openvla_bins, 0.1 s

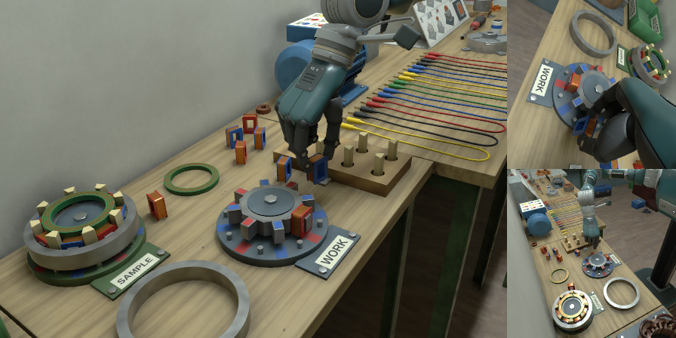R 94 -15 658, 16 81 56, -78 45 -43, 13, tips 16 27 124, 16 66 125, 6 43 68, -10 40 61, -21 40 55. Base. Camera 418, -6 -86 -51

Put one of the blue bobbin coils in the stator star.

118 135 110 129 145 138 1 128 128 128 128 128 128 128 128 128 128 128 128 128 128 127 128 128 128
